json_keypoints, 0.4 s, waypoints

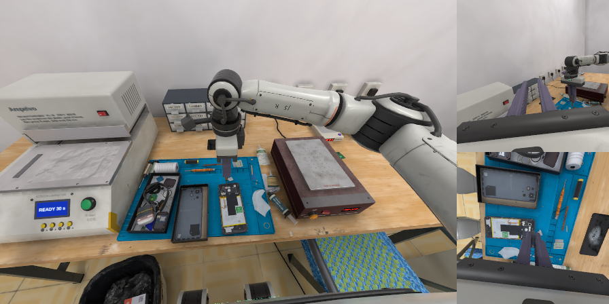R 442 -26 93, 0 0 -100, 100 -4 0, 9. L 377 345 355, 73 -68 1, -68 -73 0, 24. Base. Head -5 46. Camera 150 -7 479, 70 -6 -72, -9 -100 0
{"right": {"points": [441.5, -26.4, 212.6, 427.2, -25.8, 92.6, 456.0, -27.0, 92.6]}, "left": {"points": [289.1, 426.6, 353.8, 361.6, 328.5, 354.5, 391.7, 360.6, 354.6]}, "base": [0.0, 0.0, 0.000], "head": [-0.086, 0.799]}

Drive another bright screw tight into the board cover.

{"right": {"points": [440.7, -26.7, 210.6, 435.1, -17.9, 90.7, 445.8, -34.8, 90.6]}, "left": {"points": [289.3, 426.7, 353.7, 361.9, 328.6, 354.3, 392.0, 360.7, 354.4]}}
